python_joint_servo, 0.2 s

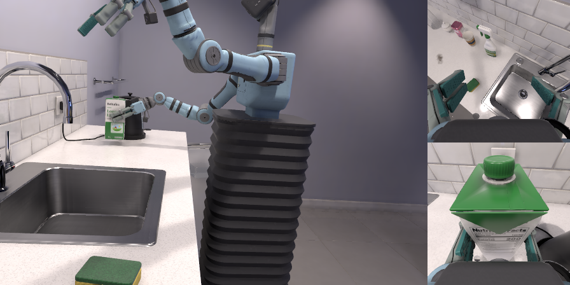R joints 29 20 80 34 -47 -16, 640 -302 1046, 89 14 -43, 15 -99 -1, 59. L joints 86 35 64 0 -109 0, 529 543 1346, 52 40 -76, 56 -83 -4, 120. Torso joints 451. Camera 343 1236 1278, -12 -97 -21, -99 11 9
right.servo_j([0.513, 0.341, 1.390, 0.585, -0.816, -0.278])
right.gripper.move(0.059)
left.servo_j([1.493, 0.603, 1.111, 0.004, -1.905, 0.001])
left.gripper.move(0.120)
torso.move(0.451)

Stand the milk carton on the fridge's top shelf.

right.servo_j([0.406, 0.434, 1.548, 0.767, -0.871, -0.348])
right.gripper.move(0.049)
left.servo_j([1.488, 0.610, 1.128, 0.013, -1.916, 0.002])
